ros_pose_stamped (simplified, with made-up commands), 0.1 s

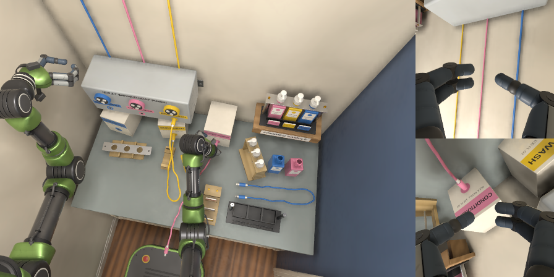R 715 -151 994, 60 10 -79, 38 83 40, 29, tips 0 -23 129, 12 22 131, -12 22 131. L 706 279 1440, 77 -43 -47, 48 88 0, 29, tips 0 23 129, 12 -22 130, -12 -23 130. Base. Camera 251 -248 2173, 37 8 -93, 19 -98 -1
right_pose: {position: {x: 0.7152, y: -0.1509, z: 0.9935}, orientation: {x: 0.253, y: 0.913, z: 0.138, w: 0.290}}
right_gripper: {position: 0.0285}
right_thumb: {thumb_x: 0.0000, thumb_y: -0.0233, thumb_z: 0.1293}
right_index: {index_x: 0.0115, index_y: 0.0224, index_z: 0.1308}
right_middle: {middle_x: -0.0115, middle_y: 0.0223, middle_z: 0.1310}
left_pose: {position: {x: 0.7063, y: 0.2794, z: 1.4400}, orientation: {x: 0.213, y: 0.830, z: -0.128, w: 0.499}}
left_gripper: {position: 0.0287}
left_thumb: {thumb_x: 0.0000, thumb_y: 0.0233, thumb_z: 0.1294}
left_index: {index_x: 0.0115, index_y: -0.0225, index_z: 0.1304}
left_middle: {middle_x: -0.0115, middle_y: -0.0225, middle_z: 0.1303}
base: {forward: 0.0000, left: 0.0000, turn_left: 0.000}

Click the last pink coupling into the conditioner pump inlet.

right_pose: {position: {x: 0.7012, y: -0.1464, z: 1.0185}, orientation: {x: 0.338, y: 0.850, z: 0.198, w: 0.353}}
right_gripper: {position: 0.0283}
right_thumb: {thumb_x: 0.0000, thumb_y: -0.0237, thumb_z: 0.1298}
right_index: {index_x: 0.0115, index_y: 0.0223, index_z: 0.1309}
right_middle: {middle_x: -0.0115, middle_y: 0.0229, middle_z: 0.1304}
left_pose: {position: {x: 0.7062, y: 0.2795, z: 1.4400}, orientation: {x: 0.213, y: 0.830, z: -0.128, w: 0.499}}
left_gripper: {position: 0.0286}
left_thumb: {thumb_x: 0.0000, thumb_y: 0.0236, thumb_z: 0.1293}
left_index: {index_x: 0.0115, index_y: -0.0227, index_z: 0.1303}
left_middle: {middle_x: -0.0115, middle_y: -0.0224, middle_z: 0.1304}
base: {forward: 0.0002, left: 0.0001, turn_left: 0.000}
